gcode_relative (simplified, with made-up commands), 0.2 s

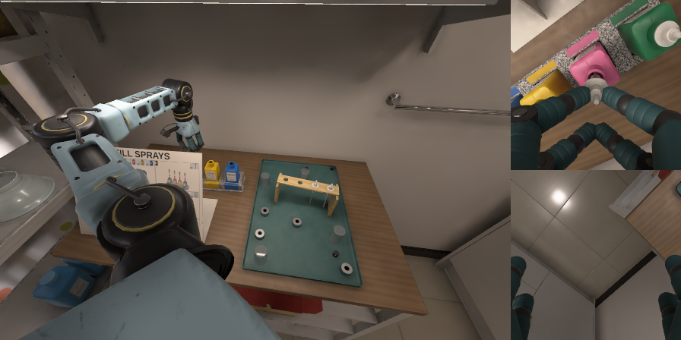R 536 -189 354, 0 0 -100, 0 100 0, 112, tips 19 -66 131, 19 66 131, -19 66 131, -19 -66 131. L 246 689 158, -1 2 -100, -27 96 2, 7, tips 18 12 130, 19 -11 130, -19 -6 131, -19 5 131. Base. Head 55 43. Camera 100 70 607, 42 60 -68, 82 -58 0

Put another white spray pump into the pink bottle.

T2 G91 G1 X-0.6 Y0.1 Z-10.9 A0.0 B0.0 C0.0 S0.0
